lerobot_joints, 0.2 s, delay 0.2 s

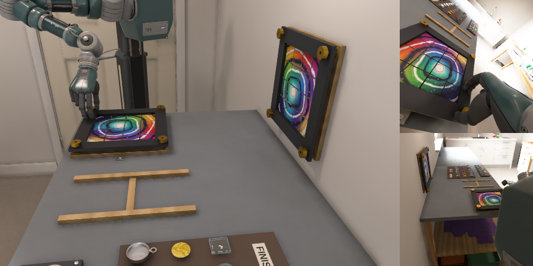R joints 61 101 -84 131 38 -65 92, 372 -424 47, 1 0 -100, 73 -69 1, 55, tips 17 8 125, 24 78 125, 7 78 125, -10 40 66, -21 39 60. Torso joints 658. Base. Camera 1305 -777 452, -66 59 -46, 66 75 2
{"j1.pos": 60.5, "j2.pos": 100.7, "j3.pos": -84.5, "j4.pos": 130.7, "j5.pos": 37.5, "j6.pos": -64.8, "j7.pos": 92.5, "grip.pos": 57, "thumb_x.pos": 17.1, "thumb_y.pos": 8.1, "thumb_z.pos": 124.7, "index_x.pos": 23.6, "index_y.pos": 78.0, "index_z.pos": 125.3, "middle_x.pos": 6.8, "middle_y.pos": 77.9, "middle_z.pos": 125.3, "ring_x.pos": -9.6, "ring_y.pos": 40.3, "ring_z.pos": 65.7, "little_x.pos": -21.1, "little_y.pos": 38.9, "little_z.pos": 59.6, "t1.pos": 658.4, "forward.pos": 0.0, "left.pos": 0.0, "turn_left.pos": 0.0}

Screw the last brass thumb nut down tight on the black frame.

{"j1.pos": 60.2, "j2.pos": 102.3, "j3.pos": -84.3, "j4.pos": 128.1, "j5.pos": 38.5, "j6.pos": -61.4, "j7.pos": 89.9, "grip.pos": 43, "thumb_x.pos": 14.0, "thumb_y.pos": 22.6, "thumb_z.pos": 123.8, "index_x.pos": 23.6, "index_y.pos": 78.6, "index_z.pos": 125.0, "middle_x.pos": 6.8, "middle_y.pos": 78.5, "middle_z.pos": 125.1, "ring_x.pos": -9.6, "ring_y.pos": 40.3, "ring_z.pos": 64.9, "little_x.pos": -20.9, "little_y.pos": 39.0, "little_z.pos": 59.7, "t1.pos": 658.4, "forward.pos": 0.1, "left.pos": 0.0, "turn_left.pos": 0.0}
